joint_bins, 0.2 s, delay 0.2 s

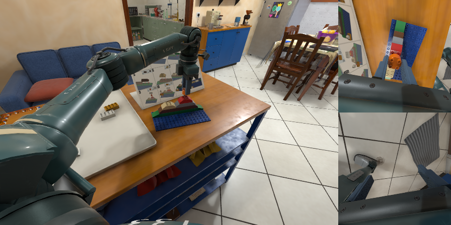R joints 28 52 -123 86 -127 32 -67, 6 -339 481, -43 0 -90, -69 -64 33, 110. L joints 93 29 -80 54 -95 100 -19, 609 251 986, 1 0 -100, -70 -71 -1, 30. Torso joints 351. Base. Head 30 39. Camera 103 43 1291, 67 39 -63, 50 -86 0

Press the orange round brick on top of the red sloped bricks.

128 128 128 128 128 128 128 255 125 128 127 129 127 125 128 56 128 128 128 128 128 128
